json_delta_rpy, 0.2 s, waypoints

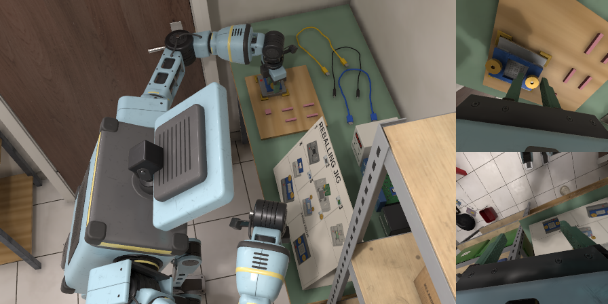R 409 -140 1098, 0 0 -100, 0 100 0, 110. L 457 554 911, -1 1 -100, 36 -93 -1, 35. Base. Camera 397 -621 2363, -6 53 -85, 100 -2 -9

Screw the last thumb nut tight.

{"right": {"position": {"x": 0.0, "y": 0.1, "z": -0.1}}, "left": {"position": {"x": 1.0, "y": 0.0, "z": 16.0}, "rotation": {"roll": 0.0, "pitch": 0.0, "yaw": 0.1}, "grip": 0.64}}
